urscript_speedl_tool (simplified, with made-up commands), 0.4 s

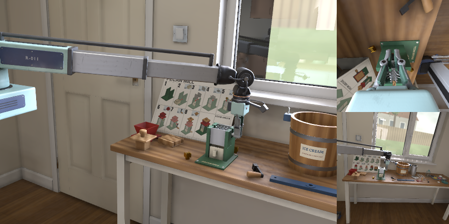R 290 420 1235, 0 100 0, -51 0 -86, 6. Base. Camera 540, 1 26 96, 100 -3 0

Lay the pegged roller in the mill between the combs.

speedl(in_tool([0.001, 0.001, 0.016, 0.00, 0.00, 0.00]), a=5)
rq_move(255)
set_base([0.000, 0.000, 0.000])
